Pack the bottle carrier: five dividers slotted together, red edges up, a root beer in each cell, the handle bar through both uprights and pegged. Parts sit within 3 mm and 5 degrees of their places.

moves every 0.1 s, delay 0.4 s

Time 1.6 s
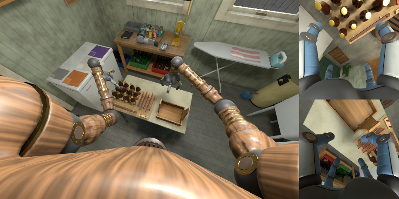C562 R548694387500600500405500531108t500431679i558500679m500558679r442500679e611633305 L399700391500600500598500482195t500610679i610500679m500390679r390500679e436663299

Rt500508498i485500496m500485496r515500496
Rt500504500i499500500m500499500r501500500
Rt500504501e500501503 Le500502504
hold
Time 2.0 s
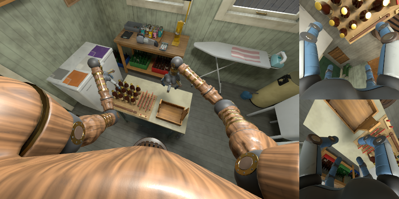C562 R548694387500600500405500531087t500444679i551500679m500551679r449500679e611633305 L399700391500600500598500482195t500610679i610500679m500390679r390500679e436663299

Rt500501500
Le505499505
Ri501500500m500501500r499500500
hold
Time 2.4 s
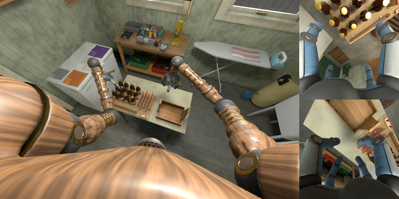C562 R548693387500600500405500531079t500449679i548500679m500548679r452500679e612633305 L399700391500600500598500482195t500610679i610500679m500390679r390500679e436663299

hold
B500502500
B500507499
L500499499 B501514498
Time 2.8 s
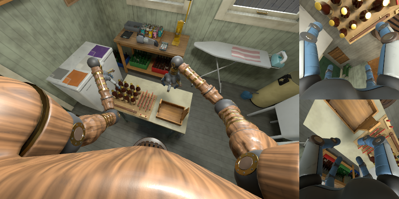C562 R548692387500600500405500531080t500450679i549500679m500549679r451500679e612633305 L399699391500600500598500482195t500610679i610500679m500390679r390500679e437663300

B502522497
B502530497
B502536496
B502542496
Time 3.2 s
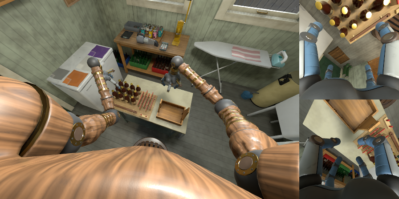C562 R547692388500600500405500531080t500450679i550500679m500550679r450500679e611633306 L399699391500600500598500482195t500610679i610500679m500390679r390500679e436663300

B503547495
B503551494
B503554494
B503557494
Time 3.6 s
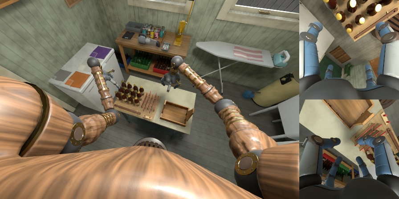C562 R547692387500600500405500531080t500450679i550500679m500550679r450500679e611633305 L399699391500600500598500482195t500610679i610500679m500390679r390500679e436663300

B504559493
B504559493
B503559494
B503558494
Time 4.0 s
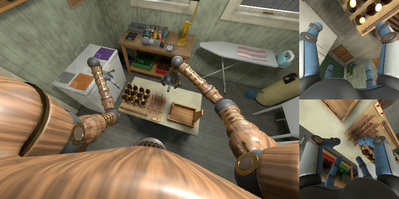C562 R548692388500600500405500531080t500450679i550500679m500550679r450500679e611633305 L399699391500600500598500482195t500610679i610500679m500390679r390500679e436663300

B503555494
B503551494
B503547495
B503543495
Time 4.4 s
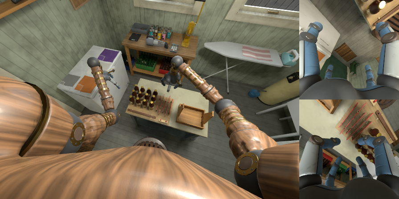C562 R548692387500600500405500531080t500450679i550500679m500550679r450500679e615633305 L399699391500600500598500482195t500610679i610500679m500390679r390500679e440663299

B502537496
B501530496
B501523497
B501516498
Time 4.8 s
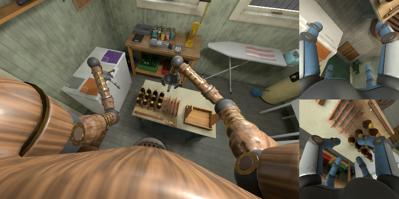C562 R548692387500600500405500531080t500450679i550500679m500550679r450500679e613633305 L400699391500600500598500482195t500610679i610500679m500390679r390500679e438663300

B501508500
hold
hold
hold
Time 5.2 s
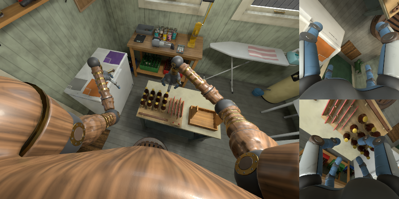C562 R549692387500600500405500531080t500450679i550500679m500550679r450500679e614633305 L400699391500600500598500482195t500610679i610500679m500390679r390500679e439663299

hold
hold
R499499499500501500500 L494492504501500501500e510495512
L493487507502500502500e522492519
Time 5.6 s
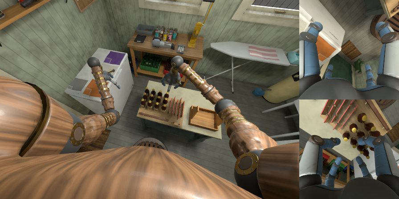C562 R548692387500600500405500531080t500450679i550500679m500550679r450500679e612633305 L399699391500600500598500482195t500610679i610500679m500390679r390500679e437663300

R502500499500502500500 L498489504e529491520
L504495498500500500500e532492517
R502499498500502500500 L509501492498500499500e534492514
L508502491e525493510
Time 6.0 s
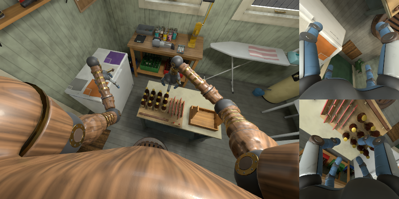C562 R548692388500600500405500532080t500450679i550500679m500550679r450500679e612633305 L398696393499600501598501482195t500610679i610500679m500390679r390500679e442662304

R500499498501502500500 L504498494e512495507
L500495497e505496507
R499499498500501500500 L500495499e503496507
R500499499500502500500 L500495499e503496506
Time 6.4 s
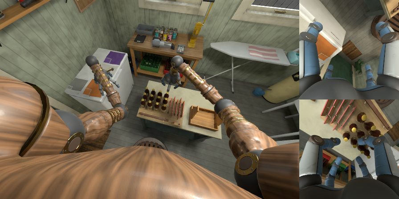C562 R548692387500600499406500535080t500450679i550500679m500550679r450500679e611633305 L399696391500600501598500482195t500610679i610500679m500390679r390500679e453659308

R501499499500502500500 L500495499e503496506
R501499499500502500500 L501495499e504496507
L501494499e505495507
R500499498500501500500 L501494499e505495507
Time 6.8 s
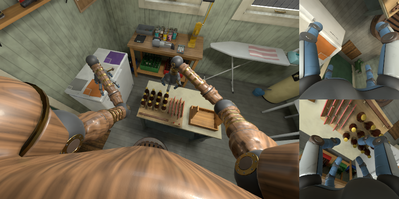C562 R548692387500600500407500537080t500450679i550500679m500550679r450500679e611634305 L399694391500600500598500482195t500610679i610500679m500390679r390500679e455658310

R500499498500502500500 L500495498e505495507
R500499499500502500500 L500495498e506495507
R501499499500502500500 L501495499e506495508
L501495499e506495508
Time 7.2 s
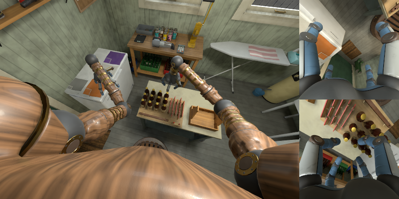C562 R548692387500600500408500539080t500450679i550500679m500550679r450500679e611634305 L399692391500600500598500482195t500610679i610500679m500390679r390500679e457657311

R500500499500502500500 L501494499e505494508
R500499499 L500495498e505494507
R500499498500503500500 L500490499e511490512
R501499498501510500500 L500474499e525477526
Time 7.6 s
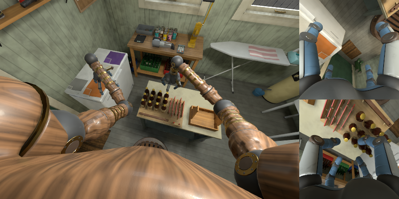C562 R548692387500600499409501542080t500450679i550500679m500550679r450500679e611634305 L399690391500600500598500482195t500610679i610500679m500390679r390500679e460655313

R501499498501515500500 L501461499e534465537
R501500498500517500500 L503456499e533459539
R501500499500518500500 L502454499e528457537
R500499499500518500500 L501453499e523455535
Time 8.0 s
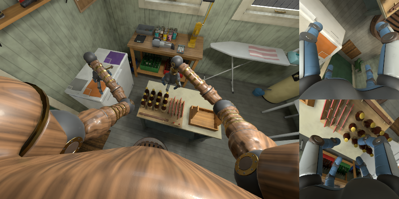C562 R548692387500600500413500549080t500450679i550500679m500550679r450500679e610635304 L399685391500600501598500482195t500610679i610500679m500390679r390500679e466651319

R499499498500516500500 L499458498e519457530
R499499498500509500500 L499475498e511473518
hold
L500498499
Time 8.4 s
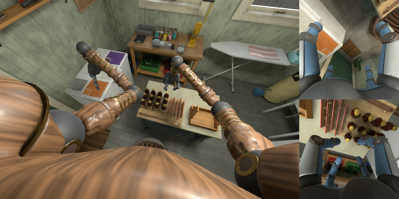C562 R548692387500600500430500571080t500450679i550500679m500550679r450500679e607638303 L399665391501600501598500482195t500610679i610500679m500390679r390500679e478633334

hold
hold
hold
L500499497
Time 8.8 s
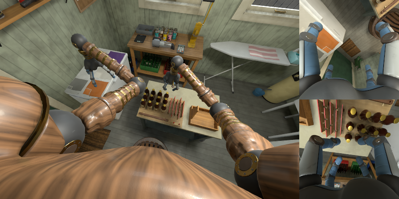C562 R548692387500600499436500577080t500450679i550500679m500550679r450500679e606639302 L399659391500600500598500482195t500610679i610500679m500390679r390500679e481626339

hold
hold
hold
hold
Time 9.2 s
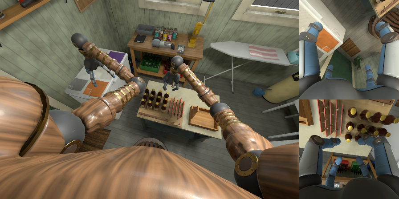C562 R548692387500600499436500577080t500450679i550500679m500550679r450500679e606639302 L399659391500600500598500482195t500610679i610500679m500390679r390500679e481626339

L501500499
Re499501503 L501502499e500502501
Re500503504 L500505498e500505502
Re500504505 L500507498e499507502
R500498499e500505505 L500508499e499508501
Re500506505 L500509499e499509501
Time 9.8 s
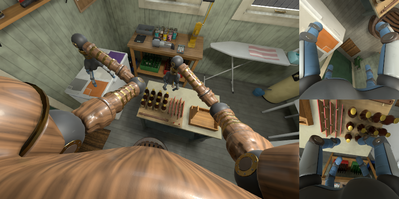C562 R548692387500600499436500577080t500450679i550500679m500550679r450500679e606639302 L399659391500600500598500482195t500610679i610500679m500390679r390500679e481627338

Re501507506 L500511498e500511501
Re501508506 L500513498e500512501
Re501508507 L501514498e500514501
Re501509507 L501515499e499515501
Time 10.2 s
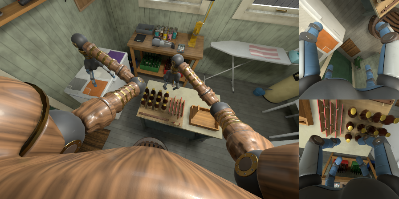C562 R548688387500600500436500576080t500450679i550500679m500550679r450500679e607638303 L399659391500600500598500482195t500610679i610500679m500390679r390500679e481627339

Re501510508 L500516499e499517502
Re501511508 L500518499e499518502
Re501511508 L500519498e500518501
Re501510508 L500519498e500518501
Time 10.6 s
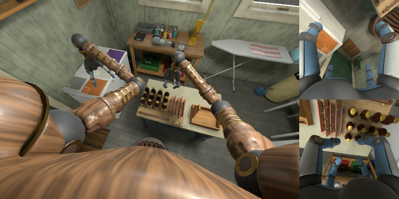C562 R548682387500600500436500576080t500450679i550500679m500550679r450500679e608636305 L399659391500600500598500482195t500610679i610500679m500390679r390500679e481627339

Re500510509 L500520499e499519501
Re500511509 L500521499e499520500
Re500511509 L500521498e499520500
Re501510509 L501521498e500520500
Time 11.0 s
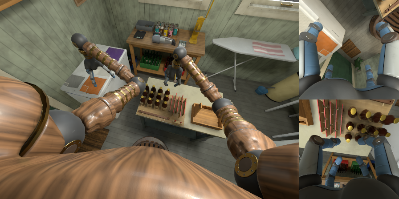C562 R548673387500600500436500577080t500450679i550500679m500550679r450500679e609633308 L399659391500600500598500482195t500610679i610500679m500390679r390500679e481627339

Re503508509 L501521499e500520500
Re506504510 L500520499e499519501
Re508501511 L500519498e499519501
Re508501510 L500519498e499519501
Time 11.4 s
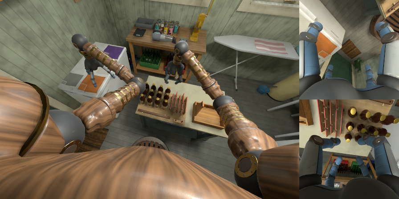C562 R548664387500600500436500576080t500450679i550500679m500550679r450500679e609630311 L399660391500600500598500482195t500610679i610500679m500390679r390500679e481628338

Re507501510 L500519499e499519501
Re507500510 L500519499e499519501
Re506501509 L500519499e500519501
Re505501509 L500518499e500518501
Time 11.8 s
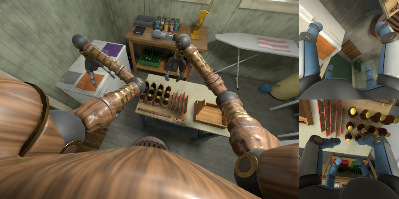C562 R548655387500600500436500576080t500450679i550500679m500550679r450500679e612622315 L399660391500600500598500482195t500610679i610500679m500390679r390500679e481628338

Re505501508 L500517498e500518502
Re504502508 L500516498e500518502
Re503503508 L500515499e499517503
Re503503507 L500513499e499515503
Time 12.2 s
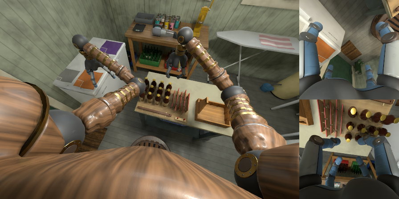C562 R548646387500600500436500577080t500450679i550500679m500550679r450500679e616614318 L399661391500600500598500482195t500610679i610500679m500390679r390500679e481628338

Re502502505 L500512499e499513501
Re502501504 L500511499e499510501
Re501500504 L500509498e500509501
L501507498e500507501
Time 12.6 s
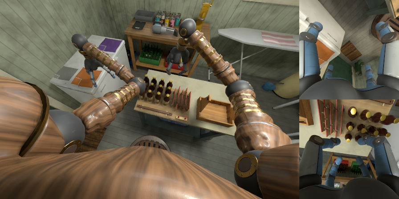C562 R548637387500600500436500577080t500450679i550500679m500550679r450500679e618607321 L399659391500600500598500482195t500610679i610500679m500390679r390500679e481627339

R500500499 L501505499e500505501
L500504499e499503501
hold
L500501499
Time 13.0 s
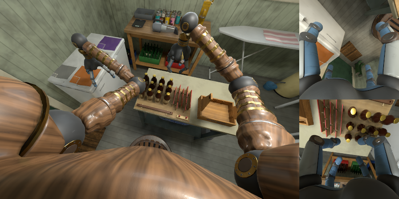C562 R548632387500600500436500577080t500450679i550500679m500550679r450500679e619602323 L399659391500600500598500482195t500610679i610500679m500390679r390500679e481626339

hold
hold
hold
R507508495500501500500t500505500i495500500m500495500r505500500e511496495 L480499494500496500500e497483514
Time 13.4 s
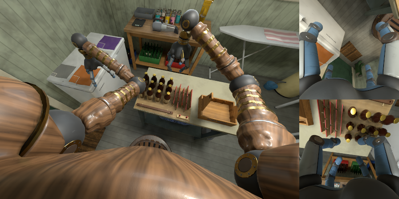C562 R548631387500600499436500576080t500450679i550500679m500550679r450500679e618601323 L399659391500600500598500482195t500610679i610500679m500390679r390500679e481626339

R515518491501502500500t500510500i489500500m500489500r511500500e523493488 L460499490500492500500e493465528
R523526487501503500500t500512500i488500500m500488500r512500500e533490481 L454499488500491500500e488457532
R528533483500504500500t500512500i487500500m500487500r513500500e538485477 L455499486500491500500e485455531
R531536482500504501500t500512500i487500500m500487500r513500500e538484474 L455498483500490501500e480457528
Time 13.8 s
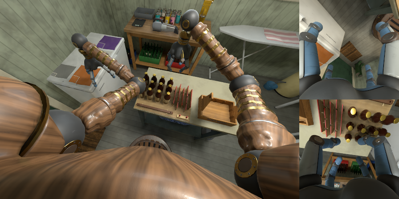C562 R549633387500600499436501577078t500451679i549500679m500549679r451500679e621601322 L396659390500600500599500485195t500610679i610500679m500390679r390500679e481623341

R532537482500504501500t500512500i487500500m500487500r513500500e530498472 L455498482500490501500e473473520
R532537482500504501500t500504499i494500498m500494498r506500498e522514470 L455499480500491501500e468490512
R531537482500503500500t500513494i481500491m500481491r519500491 L455500479500491501500e466498508
R530537482500504500500t500504500i497500500m500497500r503500500 L456499477500490501500e465499506
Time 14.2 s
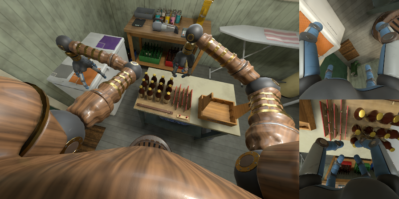C562 R560647381501600500440500580048t500467679i534500679m500534679r466500679e637595312 L376659384501600500600499499195t500610679i610500679m500390679r390500679e473604355

R530537482500504500500t500508497i488500495m500488495r512500495 L457499475500490501500e465499505
R530539483500503500500t500514492i479500488m500479488r521500488 L459499474500491501500e465500503
R528540484500503500500t500499501i501500501m500501501r499500501 L459499473500491501500e465499502
R521542488500503500500t500502500i497500499m500497499r503500499 L460499471500491501500e464498501
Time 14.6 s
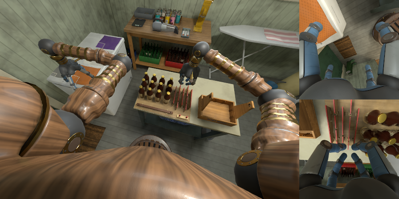C562 R574664373500600501445500584020t500479676i519500675m500519675r481500675e646603297 L356659375501600500599499514195t500610679i610500679m500390679r390500679e457601359

R515543491t500491506i513501507m500512507r487501507 L461500469500491501500e465499499
R508534495500501499500m500510505 L461500468500491501500e465498498
R503522497t500494503 L462499466500491501500
R500510499 L464499465500491500500
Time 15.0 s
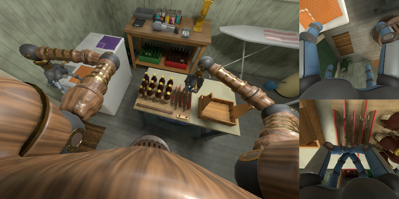C562 R586682368499600501449499586012t500482675i514500674m500514674r486500674e650611284 L338659363501600500596499528195t500610679i610500679m500390679r390500679e440599361

L468499466500491500500
L481499478500494501500
L495499492
R502500499
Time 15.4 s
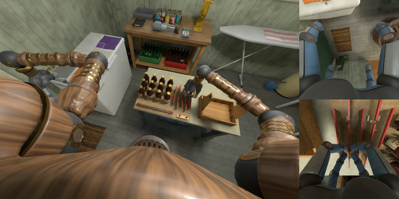C562 R589693366500600500450500587027t500477679i523500678m500523678r477500678e650615282 L323659350501600499592500539195t500610679i610500679m500390679r390500679e428599360

hold
hold
hold
R500509499t500505500i496500500m500495500r504500500
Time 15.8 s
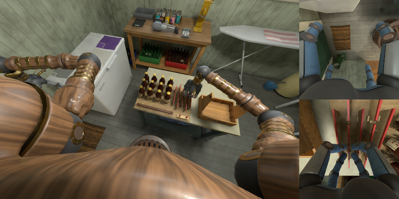C562 R589693367500600500450500587027t500477679i523500679m500524679r477500679e650616282 L316659343500600500589500546195t500610679i610500679m500390679r390500679e418599358

R501518500499500501500
R501514501t500505500i495500500m500495500r505500500
Rt500505500i495500500m500495500r505500500
Rt500505500i495500500m500495500r505500500
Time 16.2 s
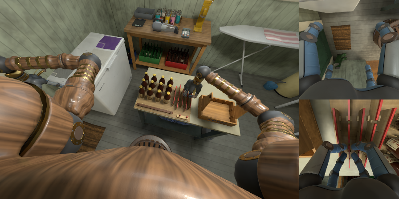C562 R589695367500600500450500587026t500478679i523500679m500523679r477500679e649617282 L316659343500600499589500546195t500610679i610500679m500390679r390500679e418599358

Rt500505500i495500500m500495500r505500500
Rt500500499i495500500m500499500r505500500
Rt500499499i499500499r506500499
Rt500505498i494499497m500493497r505500497
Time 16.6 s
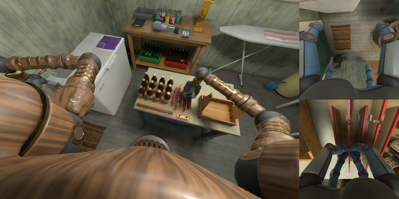C562 R589699367500600499450500587013t500484679i517500679m500517679r483500679e648618281 L316659343500600499589500546195t500610679i610500679m500390679r390500679e418599357

R501498499t500511495i487499492m499485492r511501492
R501488498t500515493i480499488m499479488r518501488
R501476498t500514492i479499487m498479487r519501488
R501463499m497481488e507483507
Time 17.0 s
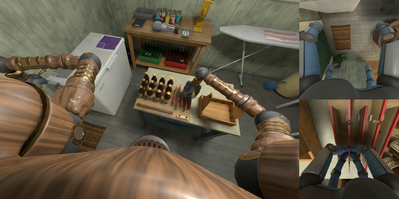C562 R589699367500600499450500587011t500485679i515501679m501516680r487499679e648618282 L316659343500600499589500546195t500610679i610500679m500390679r390500679e418599358

R501453498500499500500i480498488m497481488r517501489e509478508
R505449496500496500500i481497488r517502490e511476505
R510450492499494500500e513475501
R515453488499491500500e515474496
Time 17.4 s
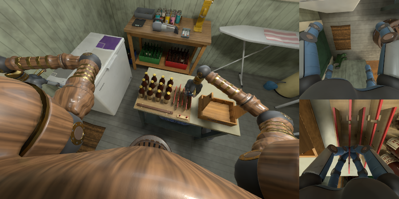C562 R589691367500600500450500587005t500488678i513502678m502513678r489499677e649616281 L316659343500600499589500546195t500610679i610500679m500390679r390500679e418599358

R520455485500488500500e516474491
R522455484500486500500e517472488
R523455483499486501500
R523456483499486501500
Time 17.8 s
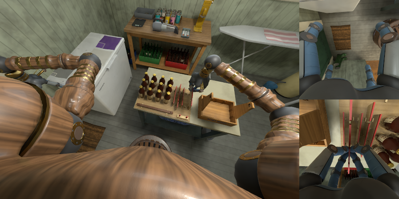C562 R593667364500600500442500582005t500488678i513502678m502513678r489499677e657603281 L316659343500600499589500546195t500610679i610500679m500390679r390500679e418599357

R523457483499486500500
R525458482499486500500t500514492i481496488m496481488r516503490
R528462479499485500500e514471478
R533473475499486500500e516462469
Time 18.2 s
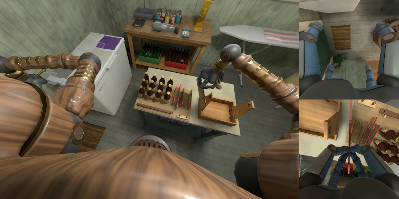C562 R601650358500600501428499570005t500488678i513502678m502513678r489499677e663594276 L316659343500600499589500546195t500610679i610500679m500390679r390500679e418599358

R538486472499487500500e514470462
R540502471499488500500e509490460
R539516473499490500500t500514491i481495488m495481488r516504490e505506461
R536526475499491499500e502510465
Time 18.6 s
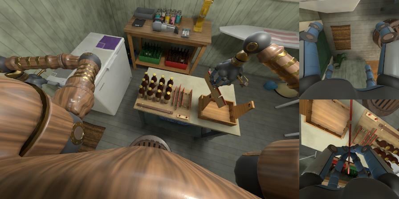C562 R613632350500600500414500552005t500488678i513502678m502513678r488499677e669582266 L316659343500600499589500546195t500610679i610500679m500390679r390500679e418599358

R532532477499490498500
R527536479499488498500
R523539482499487499500
R516540487500485499500i481494488r515504491
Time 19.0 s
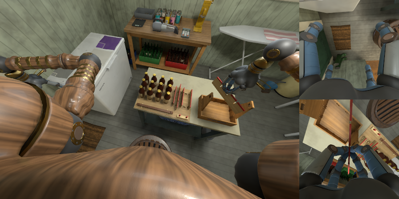C562 R632637337500600499406501534005t500488678i513502678m501513678r488499677e674578243 L316659344500600499589500546195t500610679i610500679m500390679r390500679e418599358

R510539491500483499500e497512491
R505536495500482499500e498508498
R502534498500483499500
R500533499500483500500
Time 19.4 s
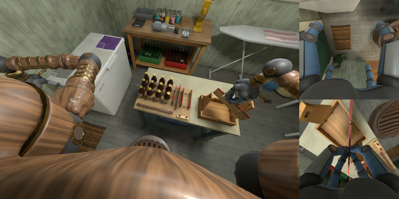C562 R642655330502600498401502514005t500488678i513502678m501513678r488499677e673585232 L316659344500600499589500546195t500610679i610500679m500390679r390500679e418599358

R500530499500484500500
R500522499500488499500
R499514499500492500500t500515491i481493488m494481488r515505491
R499506499501496500500
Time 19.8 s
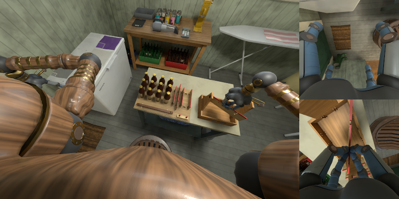C562 R644671329502600498401502487005t500488678i513502678m501513678r488499678e672590231 L316659344500600499589500546195t500610679i610500679m500390679r390500679e418599358

R499501499
hold
Ri481492488r514506491
hold
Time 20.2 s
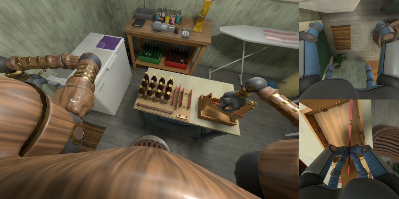C562 R644679329503600498404502473005t500488678i513502678m501513678r488499678e671592231 L316659343500600499589500546195t500610679i610500679m500390679r390500679e418599358

hold
R500500499499496500500t500522485i471493480m494471480r525505484
R500500499499492500500t500528479i464493471m494464471r533505475
R500501499500488500500i463493471m494463471
R500502498499485499500
R499504498499485499500i464492471m494463471
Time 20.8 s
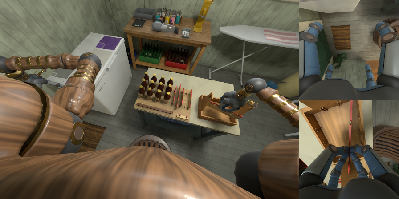C562 R644679329503600498404502473005t500488678i513502678m501513678r488499677e672592231 L316659344500600499589500546195t500610679i610500679m500390679r390500679e418599358

R499506499500488500500
R500509499500494500500
R500510498500498500500
R500508498
